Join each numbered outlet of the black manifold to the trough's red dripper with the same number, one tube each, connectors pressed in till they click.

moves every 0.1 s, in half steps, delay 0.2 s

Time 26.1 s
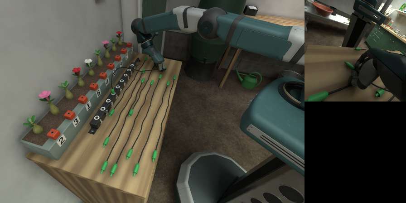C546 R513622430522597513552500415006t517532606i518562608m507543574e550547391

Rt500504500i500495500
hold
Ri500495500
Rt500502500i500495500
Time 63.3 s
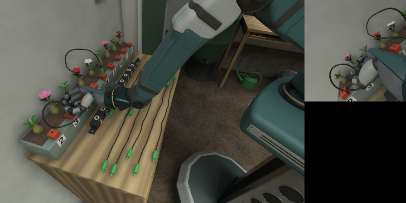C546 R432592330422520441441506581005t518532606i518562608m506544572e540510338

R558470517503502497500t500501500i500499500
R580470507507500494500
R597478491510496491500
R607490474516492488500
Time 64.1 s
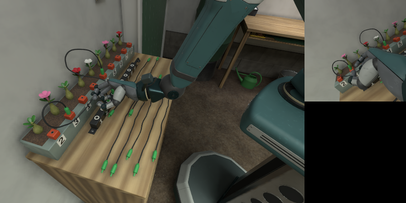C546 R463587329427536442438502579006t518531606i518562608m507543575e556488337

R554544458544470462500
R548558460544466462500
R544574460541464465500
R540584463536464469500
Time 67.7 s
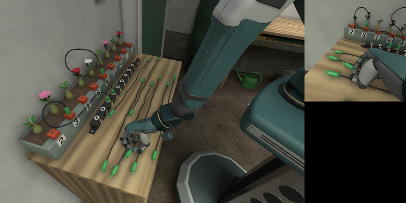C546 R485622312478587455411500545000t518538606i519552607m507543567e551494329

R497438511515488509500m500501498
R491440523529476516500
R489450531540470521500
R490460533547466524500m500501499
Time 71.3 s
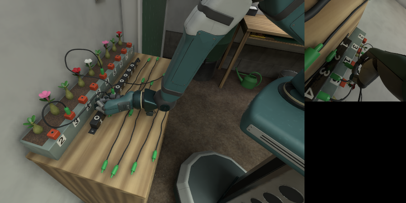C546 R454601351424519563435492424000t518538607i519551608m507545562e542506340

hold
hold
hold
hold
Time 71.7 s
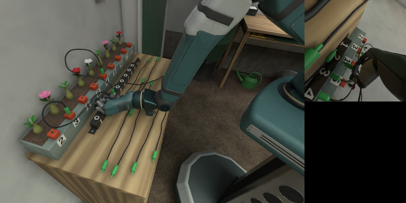C546 R454601351424519563435492424000t518538607i519551608m507545562e542506340

hold
hold
hold
R498498500501500496500
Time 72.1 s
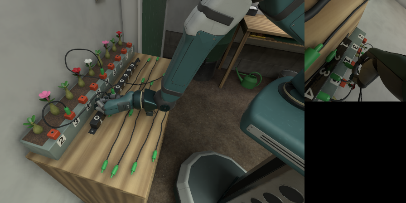C546 R454601351424519563435492424000t518538607i519551608m507545562e542506340

R498498499502500491500
R498498499503500487500
R498500499503498487500
R496500499503498487500
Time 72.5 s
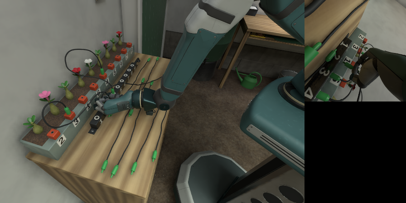C546 R454601351425521563435496424000t518538607i519551608m507545562e543504340

R496502499503498487500
R496502499501500487500
R496502499501500487500
R498504499
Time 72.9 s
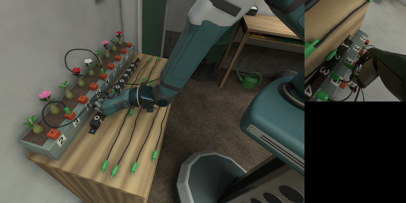C546 R453601351427527563436504423000t518538607i519551608m507545562e545501339

R500504498
R500506500
R500508500
R500510500
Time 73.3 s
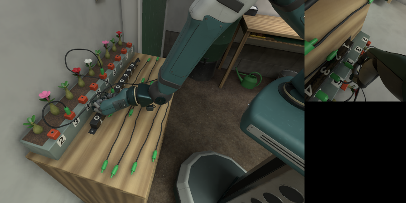C546 R452602351428530563436507423000t518538607i519551608m507545562e545501339

R500510500
R500510500
R500512500t501509495i502492495
R500512500t501510494i502490494
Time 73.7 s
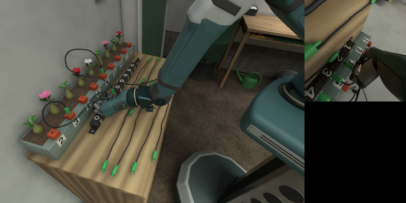C546 R452604351428529563436507423000t518538607i519551608m507545562e544502339

Rt501512493i502489493
Rt502513492i503488492
Rt502515491i503487491
hold
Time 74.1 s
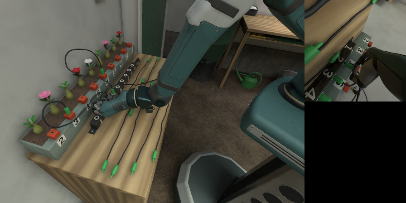C546 R452604351428529563436506423000t518538607i519551608m507545562e544503339

hold
hold
hold
R502512501
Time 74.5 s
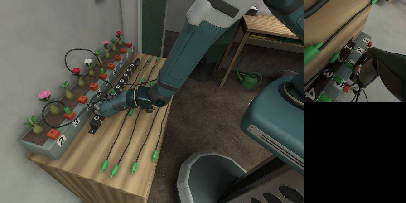C546 R452604351428529563436506423000t518539607i519551608m507545562e544503339

R502518501
R502524500
R502526500501500498500
hold
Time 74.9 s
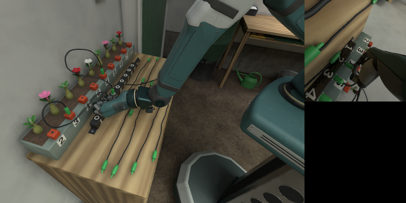C546 R452605351428529563436506423000t517539607i519551608m507545562e543504339

R502520501
hold
hold
R500508500t502513492i503489492m500500501
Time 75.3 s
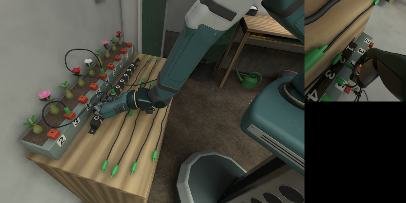C546 R452606351428529563436507423000t517539607i519551608m507545562e543504339

R500502500500500500500t501505496i501497496m500498503
R500500500t500497499i499507499m500498509
Rt500493500i499511500m500499506
Rt500493501i498511501m500500504
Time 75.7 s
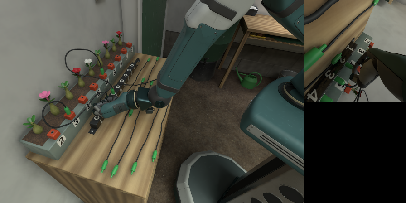C546 R452606351428529563436507423000t518538606i519553607m507543566e543504339

R502498500t500494501i499507501m499500502
R514488488500498500500t500497500i500502500m499500505
R533476475501496498500t500500499
R559470465509490487500t500501500i500499500m500500502
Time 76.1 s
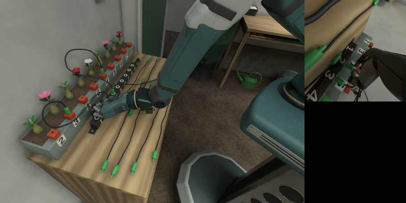C546 R453605350427529562437507423007t518531607i518563608m506543571e544503339

R580472466517486475500m500501501
R586482483525486461500
R584492508533484449500
R570500543533486442500
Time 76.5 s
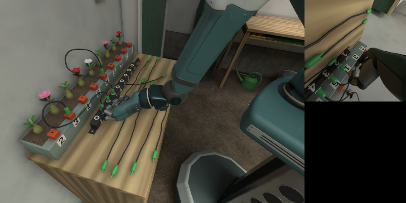C546 R468600343427534560446525420006t518531606i518563608m506544574e554490336

R558502570532488439500
R551504584528488438500
R551502591524486437500
R551502592517484434500
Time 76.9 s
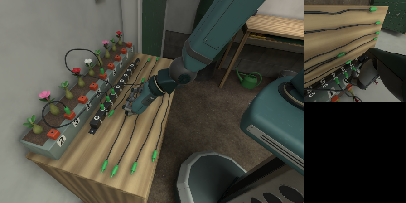C546 R481601355438548562473561425006t518532607i518562608m506544574e565480340

R552504594511482434500
R551506599504480433500
R551506601496478433500
R552508603488478435500
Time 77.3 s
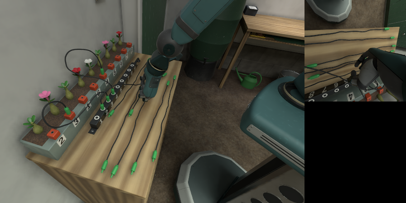C546 R493603373456567560514571431006t518532607i518562608m506544574e566481348

R552510603479480437500
R552514603471480441500
R551516599464480445500
R550516597457484449500
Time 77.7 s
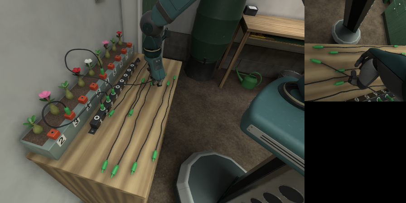C546 R504605394483588544553546429006t518532607i518562608m506544574e559491361

R547520590454486456500
R532540564464492470500
R519556536477496483500
R507542513
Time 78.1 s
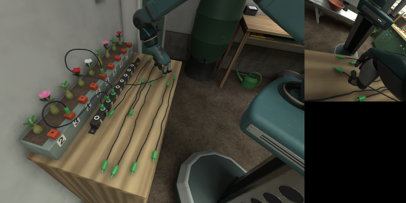C546 R515611411508599515568505427006t518532607i518562608m506544574e552512379

R500516502498500499500
hold
hold
R498516499
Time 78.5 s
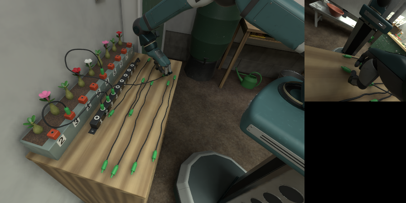C546 R516616412511599511569500428006t518532607i518562608m506544574e550518382

R498530499500500500500
R498534499
R500526498
R500516500
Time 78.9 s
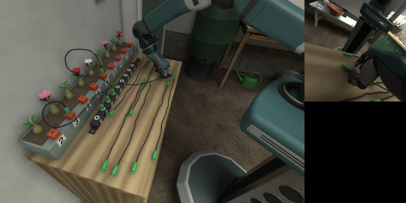C546 R516621412512599511569500428006t518532607i518562608m506544574e549521382

hold
hold
Rt500504500i500495500
hold
Ri501495500
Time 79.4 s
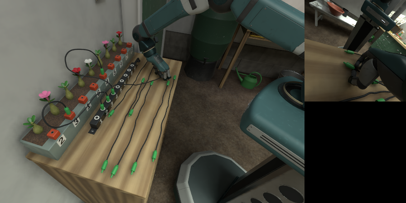C546 R515623412511599511569500428006t518532606i518562608m506544574e549523382

Rt500502500i501495500
Rt500502500i501495500
Ri500495500
Rt500498500i500499500
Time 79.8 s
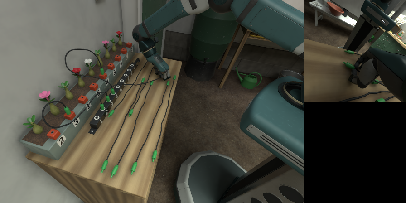C546 R516623412511599511569500428000t518536607i519556608m506544574e549523382

Rt501504497i501494497m500500498
Rt501510494i502489493m500500497
Rt501512493i502488492m500500497
Rt501507497i501493496m500500497
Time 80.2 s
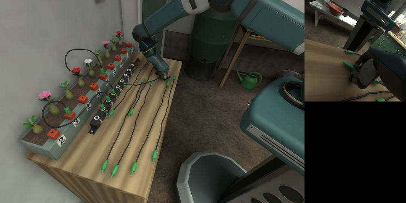C546 R516623412511599511569500428000t518536606i519553608m506544573e549523382

Rt500505498i500496498m500500497
Rm500500497
Ri500495498m500500497
Rt500505498m500500497
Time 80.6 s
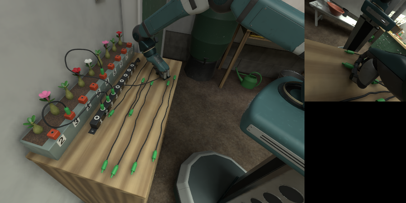C546 R516623412511599511569500428000t518539605i520551607m506544569e549523382

Rm500500497
Rm500500497
Rt501507497m500500497
hold
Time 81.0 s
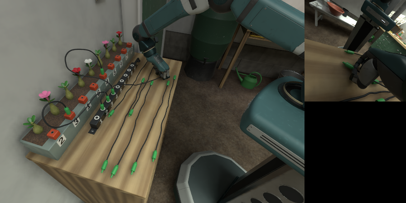C546 R516623412511599511569500428000t518538606i519551608m506544566e549523382

Rm500501498
hold
hold
hold
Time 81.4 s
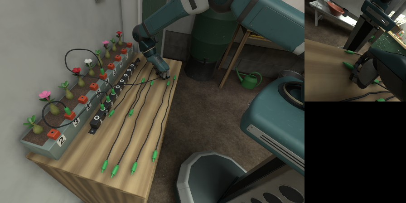C546 R516623412511599511569500428000t518538606i519552608m506545563e549523382

hold
hold
hold
hold
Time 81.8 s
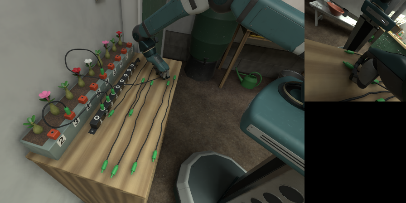C546 R515623412511599511569500428000t518538606i519552608m506545563e549523382

hold
hold
hold
hold
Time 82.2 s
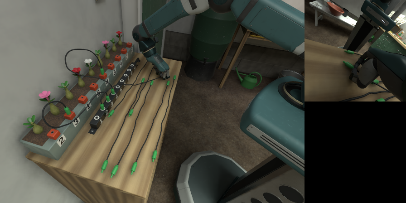C546 R515623412511599511569500428000t519538606i519552608m506545563e549523382

hold
R500474500
R499448494502500501500
R486434468513500509500
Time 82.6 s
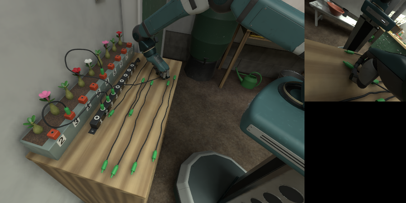C546 R516622412511599511569500428000t519538606i519552608m506545563e549522382

R474436436523500517500
R462442412531500525500
R457450401533500533500t500508496i502492495
R457454401530502538500t500509495i502491494
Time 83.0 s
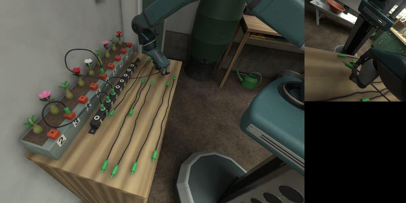C546 R511609404503597522569514429000t519538606i519552608m506545563e552503371

R459456401526504539500t500511494i502489493
R458458403523506542500t501512493i503488492
R458460403517506543500t501513493i503487492
R456462404513506546500t501513492i503487491
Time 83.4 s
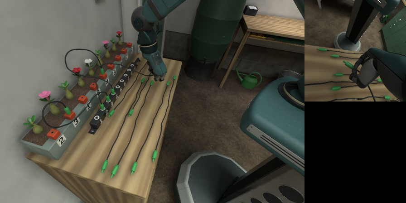C546 R501600382478588543559547434000t519539606i520551608m506545562e561485353

R455466400508506548500
R453470398504506549500
R452472396498508550500
R451476393492508551500
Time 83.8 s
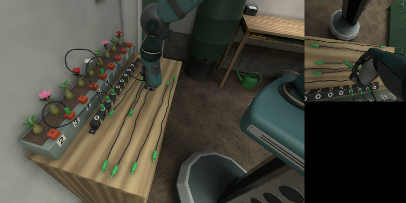C546 R491591362453572551536568436000t519539606i519551608m506545562e571477342

R449478391488508550500
R448482389481508550500
R448486387477506549500
R448488389473506548500
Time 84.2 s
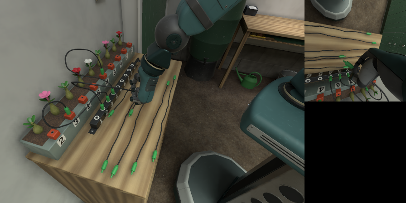C546 R480585341433555550506571430000t519539606i519551608m506545562e575474334

R446488390469504549500
R443490394464504548500
R437492404462506546500
R419496439458510547500
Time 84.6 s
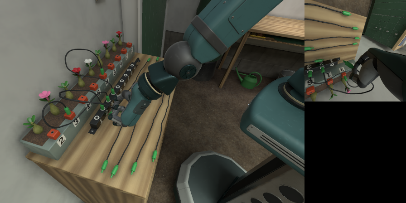C546 R469582319419539544480553418000t519539606i519551608m506545562e570477328

R400500479458516545500
R387504511458518545500
R386506524459516543500
R398514527467512535500
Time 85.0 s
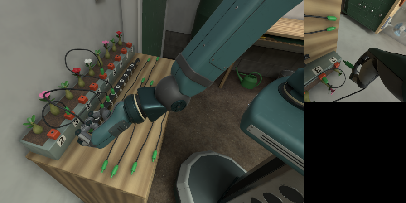C546 R450580309413525543460517410000t519539606i519551608m506545562e556490324

R412522526478510526500
R431528523487506515500
R451528518
R474518511
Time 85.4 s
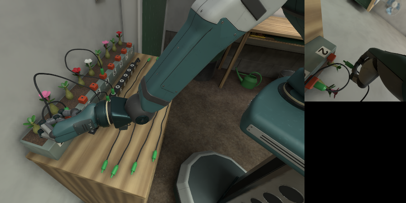C546 R430582314412515546453488413000t519539606i519551608m506545562e543506325

R491508504t501512493i503488491
Rt500508496i502492494
Rt500506497i502493496
hold
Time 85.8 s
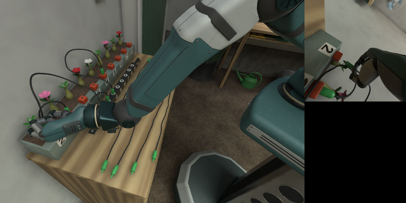C546 R426585316413514547452486414000t519539606i519551608m506545562e541510325

R500502500500500500500
hold
hold
hold
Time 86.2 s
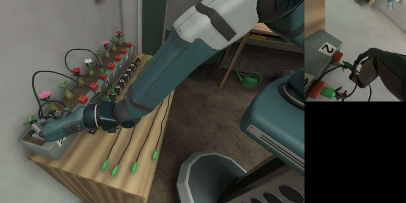C546 R426585316413514547452486414000t519539606i521552609m506545562e541510325

hold
hold
hold
hold
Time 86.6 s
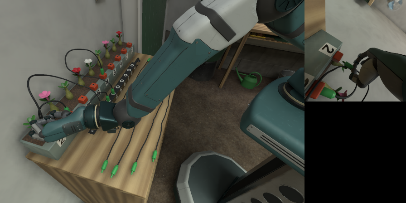C546 R426586316413514547452486414000t519538606i522552609m506545562e540510325

hold
R507500494508498498500
R512502489516498496500
R510506491512498497500
R503510497
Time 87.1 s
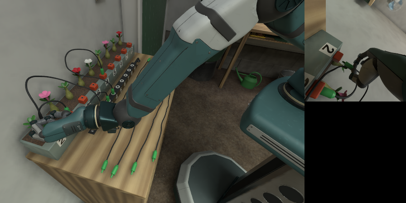C546 R426586315412513547452490413000t519538606i522552609m506545562e541509325

R500514500
R500512500
R502512500
R500514500t499509496i499491494
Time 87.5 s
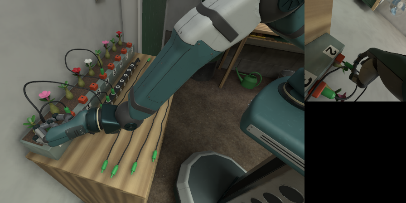C546 R427587314412512546453493412000t519538606i522552609m506545562e541510324

R500514500t500510495i500490493
Rt500511494i500489492
Rt501512493i501488491
Rt502513492i503487490
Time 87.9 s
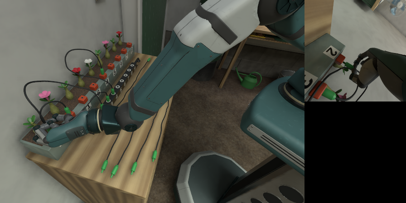C546 R427588314412511546453493412000t518539606i520551608m506545562e540510324

Rt502514492i503486490
hold
hold
hold
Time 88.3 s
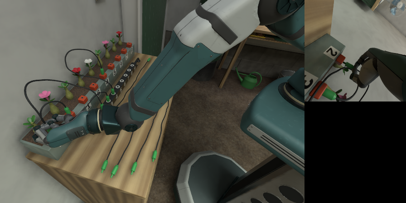C546 R427588314412512546453493412000t518540606i519551608m506545562e540510324

hold
hold
hold
R499498502
R500486502
